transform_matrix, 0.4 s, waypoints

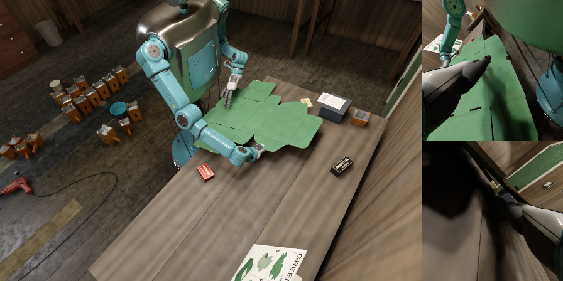R 598 -136 775, 24 31 -92, 19 91 36, 28, tips 55 104 74, 26 141 100, 5 153 102. L 239 92 797, 2 -5 -100, -30 95 -6, 29, tips 56 -104 74, 27 -143 97, 2 -153 103. Base. Camera 876 -799 1804, -43 45 -79, 79 60 -9
right matrix: -0.953 0.191 0.237 0.598 0.260 0.915 0.308 -0.136 -0.157 0.355 -0.921 0.775; gripper: 0.028; thumb: 0.055 0.104 0.074; index: 0.026 0.141 0.100; middle: 0.005 0.153 0.102
left matrix: -0.953 -0.304 0.024 0.239 -0.304 0.951 -0.053 0.092 -0.006 -0.058 -0.998 0.797; gripper: 0.029; thumb: 0.056 -0.104 0.074; index: 0.027 -0.143 0.097; middle: 0.002 -0.153 0.103
base: 0.000 0.000 0.000

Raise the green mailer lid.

right matrix: -0.956 0.187 0.228 0.597 0.254 0.914 0.316 -0.136 -0.149 0.360 -0.921 0.778; index: 0.027 0.144 0.096
left matrix: -0.924 -0.377 0.059 0.303 -0.382 0.914 -0.138 0.087 -0.002 -0.150 -0.989 0.816; gripper: 0.030; middle: 0.003 -0.153 0.102
